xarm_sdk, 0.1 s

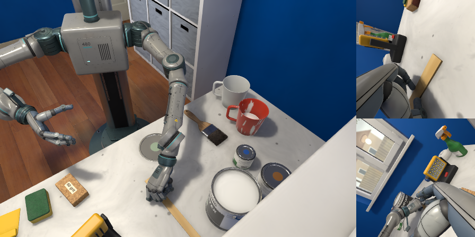R 584 -69 235, -4 100 0, 97 4 -25, 93, tips 15 -10 122, 21 103 119, 5 105 123, -13 105 120, -28 102 98. L 789 197 0, 44 25 -86, -49 87 0, 4, tips 18 -30 104, 18 -64 104, 7 -34 81, -9 -30 74, -17 -31 65. Camera 1125 161 815, -64 15 -75, 20 98 2
right.set_servo_cartesian([584.4, -69.2, 235.2, -89.3, -75.3, 1.4])
right.set_gripper_position(850)
right.move_thumb(14.7, -10.2, 122.1)
right.move_index(21.3, 103.2, 119.1)
right.move_middle(4.5, 105.0, 123.0)
right.move_ring(-12.9, 105.4, 119.6)
right.move_little(-28.4, 101.5, 98.4)
left.set_servo_cartesian([788.7, 196.5, 0.2, -180.0, 30.6, -150.7])
left.set_gripper_position(35)
left.move_thumb(17.6, -29.9, 104.1)
left.move_index(18.2, -63.8, 104.2)
left.move_middle(6.5, -33.6, 80.9)
left.move_ring(-8.6, -30.1, 73.9)
left.move_little(-17.0, -30.5, 64.8)

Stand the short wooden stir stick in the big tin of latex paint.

right.set_servo_cartesian([585.0, -69.3, 234.8, -89.3, -75.3, 1.4])
right.move_thumb(14.9, -10.2, 122.1)
right.move_index(20.7, 103.5, 119.3)
right.move_middle(4.2, 104.7, 123.6)
right.move_ring(-13.0, 105.4, 119.6)
left.set_servo_cartesian([788.6, 195.5, -1.2, -180.1, 30.6, -150.8])
left.set_gripper_position(0)
left.move_thumb(17.6, -34.1, 101.8)
left.move_index(19.2, -58.0, 102.0)
left.move_middle(6.6, -32.6, 77.0)
left.move_ring(-8.6, -29.1, 69.9)
left.move_little(-16.0, -30.5, 60.8)
